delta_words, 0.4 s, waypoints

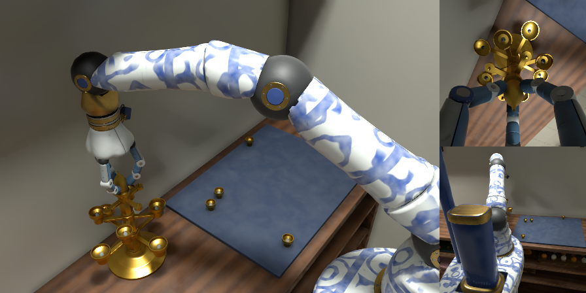R -226 560 634, 0 100 1, 76 1 -65, 21, tips 0 -18 145, 17 9 146, -15 9 146. Base. Camera 802, -2 60 80, 100 3 0

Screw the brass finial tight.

R right 1 up 1 away 1 tipnear 1 cw 46 tipleft 1 close 15t500510495i485492492m516491492 B500500500
